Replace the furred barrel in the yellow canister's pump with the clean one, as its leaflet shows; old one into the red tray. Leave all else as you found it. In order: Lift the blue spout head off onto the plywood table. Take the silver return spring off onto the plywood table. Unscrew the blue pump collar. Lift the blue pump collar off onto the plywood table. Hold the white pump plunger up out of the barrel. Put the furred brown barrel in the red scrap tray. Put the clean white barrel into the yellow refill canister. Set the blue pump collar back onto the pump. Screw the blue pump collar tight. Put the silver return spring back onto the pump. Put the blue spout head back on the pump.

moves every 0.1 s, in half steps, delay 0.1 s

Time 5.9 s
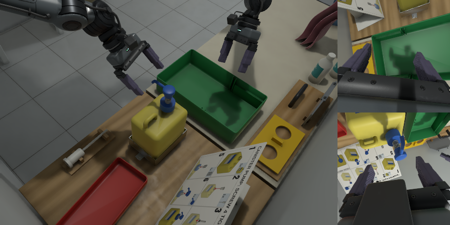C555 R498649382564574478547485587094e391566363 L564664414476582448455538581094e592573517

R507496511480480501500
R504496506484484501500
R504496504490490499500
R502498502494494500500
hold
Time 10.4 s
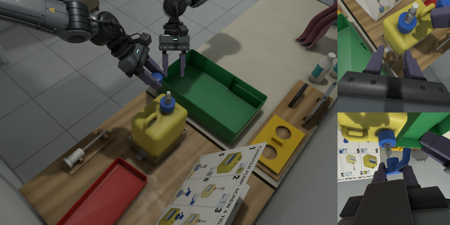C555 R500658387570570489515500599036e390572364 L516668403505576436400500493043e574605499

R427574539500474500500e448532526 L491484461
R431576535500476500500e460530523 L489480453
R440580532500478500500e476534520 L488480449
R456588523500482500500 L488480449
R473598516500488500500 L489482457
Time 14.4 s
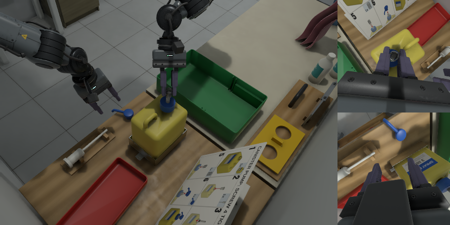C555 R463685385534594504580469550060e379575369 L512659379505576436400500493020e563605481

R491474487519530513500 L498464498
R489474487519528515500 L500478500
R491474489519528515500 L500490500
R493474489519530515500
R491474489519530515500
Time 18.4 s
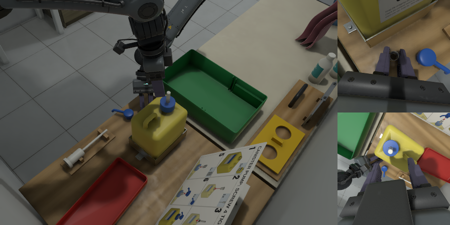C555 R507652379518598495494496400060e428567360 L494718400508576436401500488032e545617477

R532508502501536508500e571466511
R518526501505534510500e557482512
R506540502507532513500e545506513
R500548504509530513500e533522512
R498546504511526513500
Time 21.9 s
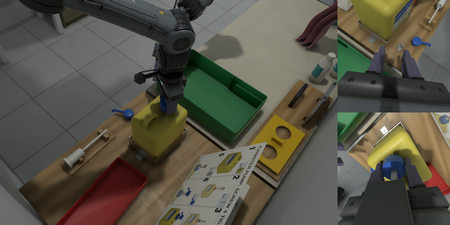C555 R511677380500600500555500417048e451567367 L506689415483570431403500524037e576600496

R500500500498390500500e518468505
R500500500500390500500
R500500500500392500500
R500500500500392498500e510484503
R500500500500390498500e500494500
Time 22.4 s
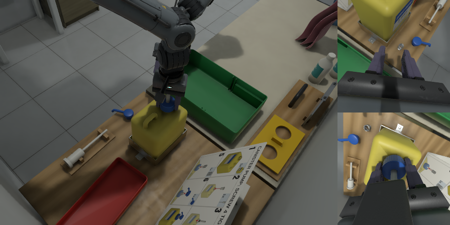C555 R511677380500600500600500495048e455561368 L506689415483570431403500524037e576600496

R500500500500390500500e498496502
R500500500500392500500e500500500
R500500500500392498500e494500498 L500500500
R500500500500390498500e500500498
R500500500500390500500e500500500
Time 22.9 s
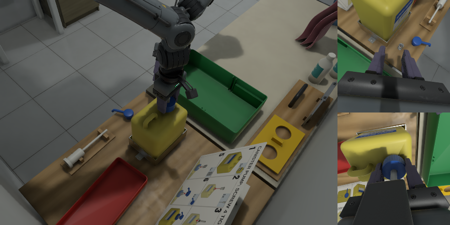C555 R511677380500600500555500584048e456560368 L506689415483570431403500524037e577600496

R500500500500392500500e498506498
R500500500500392500500e498500500
R500500500500390500500e502500500
R500500500500390500500e504496500 L500500500
R500500500500392500500e500496500 Le502506502
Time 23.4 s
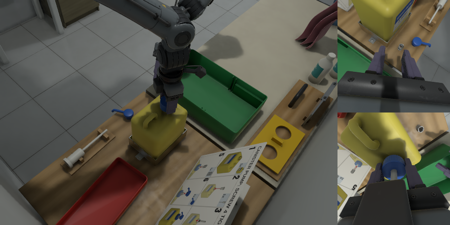C555 R511676380500600500446500584048e456559368 L506689415483570431403500524037e577600496

R500500500500392500500e496502500
R500500500500390500500
R500500500500398500510
R500500500500436500500
hold
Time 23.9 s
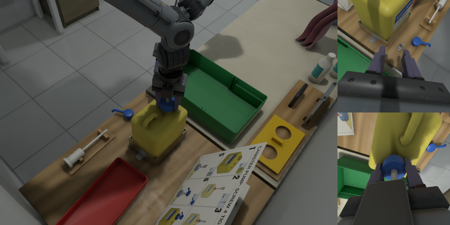C555 R511676380501600500401501514048e457557369 L506689415483570431403500524037e576600497

hold
hold
hold
R500500500500508500500
R500500500500546500500
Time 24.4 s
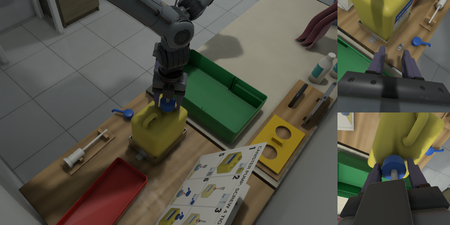C555 R511676380500600500401500512058e457556369 L506689415483570431403500524037e576600497

R500500500500586500500
R500500500500606500500
R500500498500610500500
R500500500500608500500
R500500500500608500500
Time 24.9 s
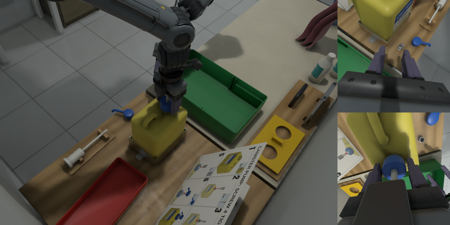C555 R512676380500600500443500582058e453563367 L506689415483570431403500524037e577600497

R500500500500608500500
R500500500500608500500
R500500500500608500500
R500502500500610500500
R500502500500610500500
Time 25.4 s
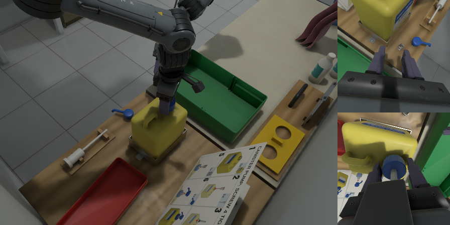C555 R511676380500600500551500586058e448573366 L506689415483570431403500524037e577600497

R500500500500608500500
R500500500500608500500e492520501
R500500500500608500500
R500500500500608500500
R500500500500610500500e494510502
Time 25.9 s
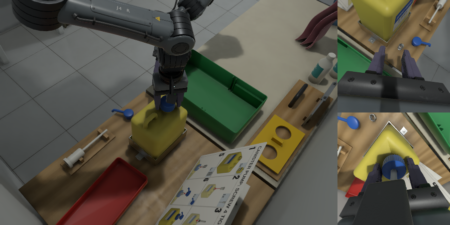C555 R511676380500600500600500500058e445580367 L506689415483570431403500524037e577600497

R500500500500610500500e502504502
R502500500500608500500e502498500
R500502502500608500500e502500500
R500498500500610500500e502498500
R500500500500610500500e500498500
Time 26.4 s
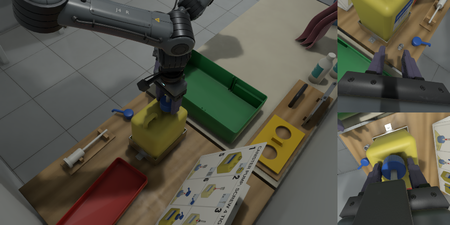C555 R511676380500600500550500413058e445580367 L506689415483570431403500524037e577600497

R500500500500608500500e500498500
R500500500502608500500e500502500
R500500500502610500500e500500500
R498500500500610500500e500502500
R500500500500602500500
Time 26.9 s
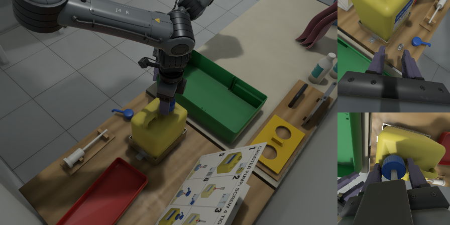C555 R511676380500600500460500408058e445580367 L506689415483570431403500524037e576600497

R500502500500562500500
R500500500500520500500
hold
R500500500500500500500
hold
R500500500500500500460
R500500500500500500460
R500500500500500500460
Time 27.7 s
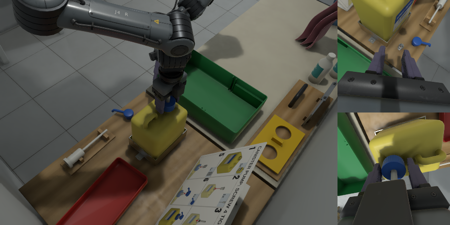C555 R511676380500600500428500430058e444582367 L506689415483570431403500524037e577600497

hold
R500500500500500500460
R500500500500500500490
R500500500500492500490
R500500500500454500490
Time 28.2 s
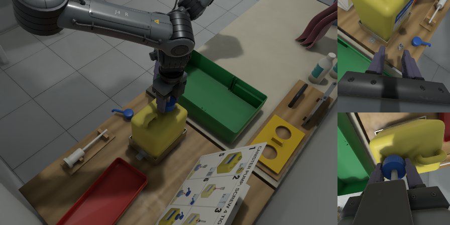C555 R511676380500600500429500430048e444582367 L506689415483570431403500524037e577600497

R500500500500412500500e508476497
R500500500500394500500
R500500500500392500500
R500500500500392500500e510472497
R500500500500390500500
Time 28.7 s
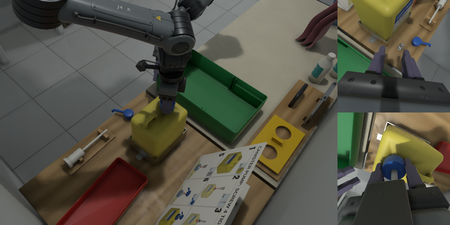C555 R511676380500600500506500400048e447575366 L506689415483570431403500524037e576600497

R500500500500390500500
R500500500500392500500
R500500500500392500500e516470501
R500500500500390500500
R500500500500390500500
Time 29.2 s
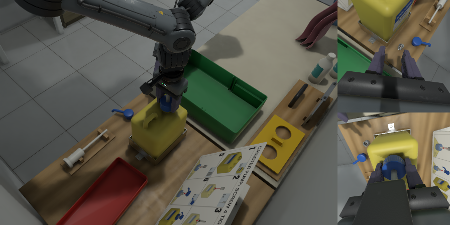C555 R511676380500600500589500455048e451567366 L506689415483570431403500524037e576600497

R500500500500392500500e514470503
R500500500500392500500
R500500500500390500500e518468507
R500500500500390500500
R500500500500392500500e510484505 Le498500500
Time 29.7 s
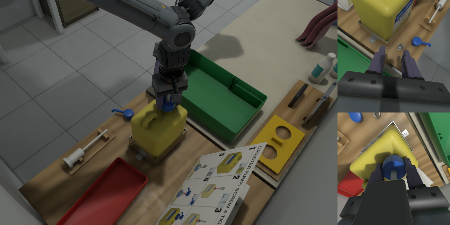C555 R511676380500600500589500546048e454561367 L506689415483570431403500524037e577600497

R500500500500392500500e498502500
R500500500500392500500e498500500 Le500500500
R500500500500390500500e500498500 Le500500500
R500500500500390500500e498502500
R500500500500392500500e500500500
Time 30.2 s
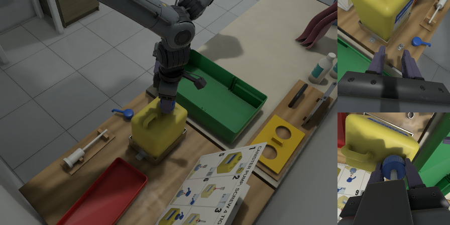C555 R511676380500600500495500600048e455559368 L506689415483570431403500524037e576599497

R500500500500392500500e502498500
R500500500500390500500e502500500
R500500500500390500500e500500500
R500500500500390500500e500500500
R500500500500398500510
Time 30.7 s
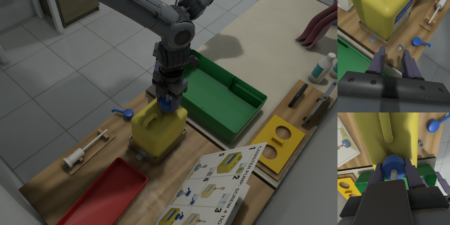C555 R511676380500600500411500546048e456558368 L506689415483570431403500524037e577600497

R500500500500438500500
R500500500500478500500
hold
hold
hold
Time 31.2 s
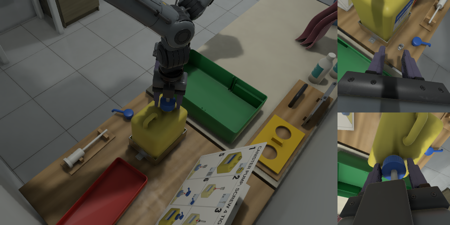C555 R511676380500600500400500509058e457557369 L506689415483570431403500524037e577600497

R500500500500508500500
R500500500500546500500
R500500500500588500500
R500500500500606500500
R500500500500608500500
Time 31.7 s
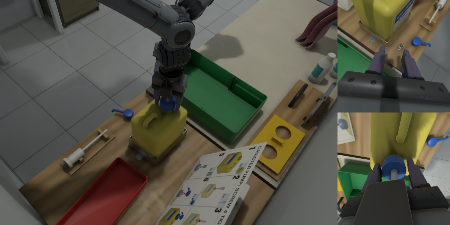C555 R511676380500600500415500552058e454562367 L506689415483570431403500524037e577600497

R500500498500610500500
R500500500500610500500
R500502500500608500500
R500502500500608500500
R500500500500608500500
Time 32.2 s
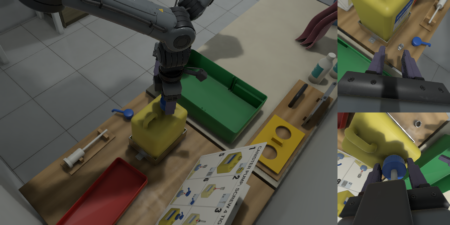C555 R511676380500600500491500600058e450569366 L506689415483570431403500524037e577600497

R500500500500608500500
R500500500500608500500e490520501
R500500500500608500500
R500500500500610500500
R498502500500610502500
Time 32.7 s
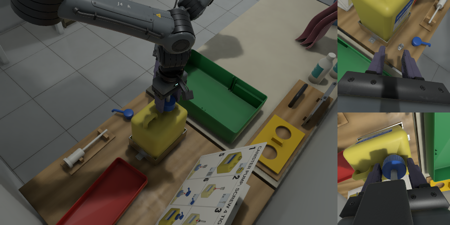C555 R512676380501600500587499549058e446577366 L506689415483570431403500524037e576600497

R500500500500608502500e496508502
R502500500500608500500e498500500
R502500500500610500500e500498500
R500500500500610500500e500502500
R500500500500608500500e500508502
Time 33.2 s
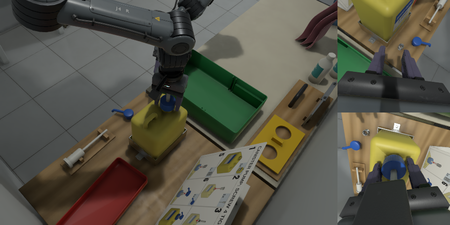C555 R511676380500600500586500450058e445579367 L506689415483570431403500524037e576600497

R500500500500608500500e500500500
R500500502500610500500e500500500
R500500502500608500500e502498500
R498500500500608500500e500500500
R500500500500610500500e500498500
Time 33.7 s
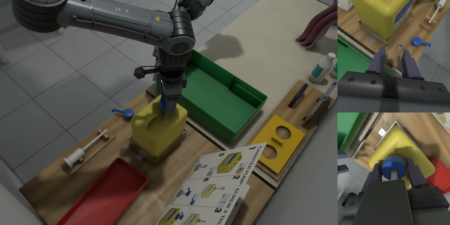C555 R511676380500600500501500400058e445579367 L506689415483570431403500524037e576600497

R500500500500610500500
R500500500500600500500
R498502500500562500500
R500500500500522500500
hold
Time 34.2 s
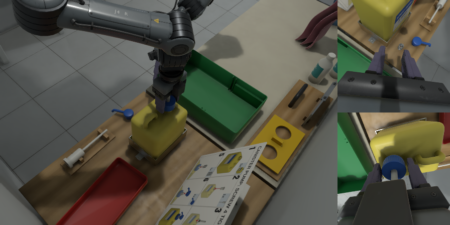C555 R511676380500600500429500430058e444582367 L506689415483570431403500524037e576600497

hold
R500500500500500500460
R500500500500500500460
R500500500500500500460
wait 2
R500500500500500500460
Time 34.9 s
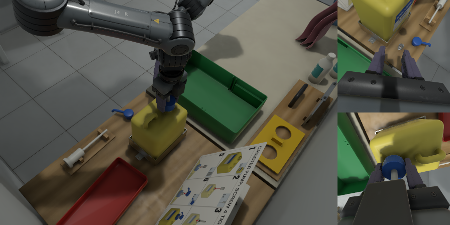C555 R511676380500600500428500430048e444582367 L506689415483570431403500524037e576600497

R500500500500492500490
R500500500500454500490e504484496
R500498500500412500490
R500498500500394500500
R500498500500392500500e506470494
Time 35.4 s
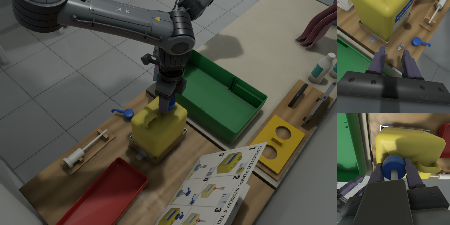C555 R511676380500600500476500403048e445578367 L506689415483570431403500524037e576600497

R500498500500392500500
R500498500500390500500
R500498500500390500500
R500498500500392500500e514470499
R500498500500392500500
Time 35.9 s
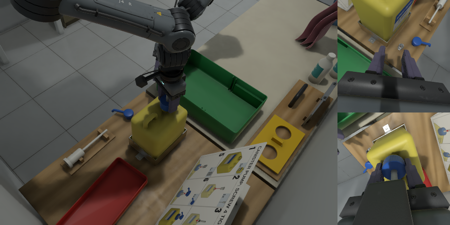C555 R511675380501600500571500430048e448571366 L506689415483570431403500524037e576600497

R500496500500390500500
R500496500500390500500
R500496500500390500500e516468503
R500496500500392500500
R500496500500392500500e522462508
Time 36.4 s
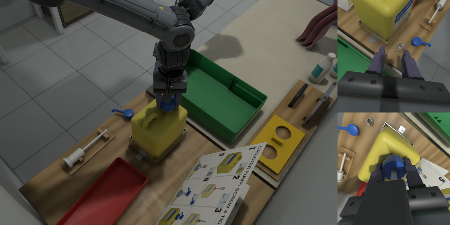C555 R511675380501600500599499516048e451565366 L506689415483570431403500524037e577600497

R500496500500390500500
R500496500498390500500e514478505
R500494500498392500500e508486503
R500494500500392500500e502494500
R500494500500390500500e500500498
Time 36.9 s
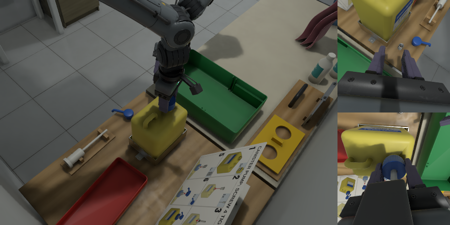C555 R511675380500600501526499596048e455558368 L506689415483570431403500524037e576600497

R500494500498390500500e500496500 Le500500498
R500494500500392500500e500496500 Le500498498
R500494500500392500500e502494500
R500494500500390500500e500494500 Le498502500
R500494500500390500500e496500498 Le500500502
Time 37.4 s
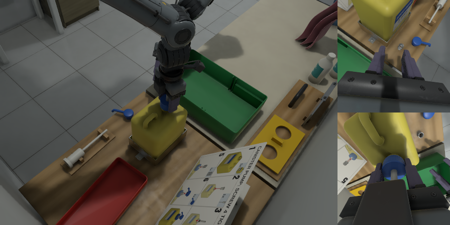C555 R511675380500600500430500571048e456558368 L506689415483570431403500524037e577600496

R500492500500392500500
R500492498500400500500
R500498498500436500500
hold
hold
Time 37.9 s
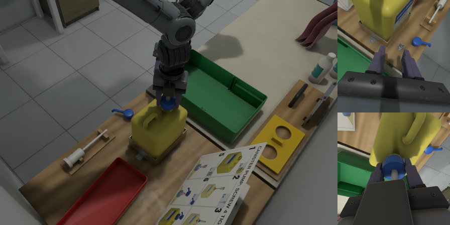C555 R511674380500600500400500510048e457554369 L506689415483570431403500524037e576600497

R500500500500500500500
hold
R500492500
R498482500
R500468500
R500456500
R500446500
